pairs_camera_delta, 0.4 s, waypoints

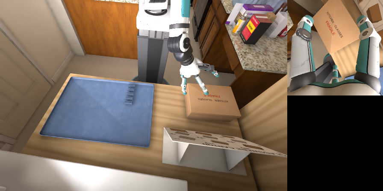R 280 -77 676, 57 51 64, -82 26 52, 158, tips 0 -90 147, 85 -28 147, 53 73 147, -53 73 146, -86 -28 147. Base. Camera 1552, 2 -56 -83

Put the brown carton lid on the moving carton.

done
